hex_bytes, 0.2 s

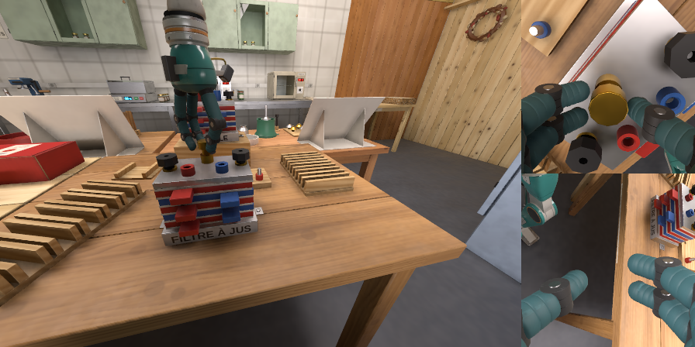R 285 -24 -29, -69 68 25, -28 -57 77, 30, tips 0 -24 145, 12 23 147, -12 23 146. L -107 95 316, 0 100 0, 76 0 -65, 28, tips 0 23 145, 12 -22 146, -12 -23 147. Base. Head 28 27. Camera 257, 0 45 89, 100 0 0

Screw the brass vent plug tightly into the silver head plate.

800800800800800800C328008008008008008008008008008078028057FB7FD2F7C688008008008007F880D800800800800800800800800
